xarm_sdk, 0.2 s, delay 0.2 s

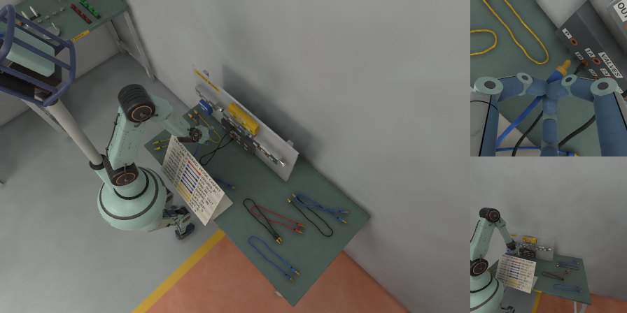R 428 -35 945, 53 17 -83, 33 -95 1, 1, tips 0 -10 134, 4 3 131, -8 7 134. Base. Camera 21 -705 2278, 28 32 -90, 72 -70 -2
arm.set_servo_cartesian([428.1, -34.8, 945.1, 179.3, -34.0, 19.4])
arm.set_gripper_position(6)
arm.move_thumb(0.0, -9.6, 133.7)
arm.move_index(4.3, 2.8, 130.6)
arm.move_middle(-8.4, 6.9, 134.4)
base.move(0.0, 0.0, 0.0)

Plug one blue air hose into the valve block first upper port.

arm.set_servo_cartesian([453.6, -37.0, 917.3, 170.4, -35.0, 19.8])
arm.set_gripper_position(0)
arm.move_thumb(0.0, 0.3, 126.7)
arm.move_index(-3.1, -1.8, 125.1)
arm.move_middle(4.0, -2.2, 123.4)
base.move(0.0, -0.1, 0.0)
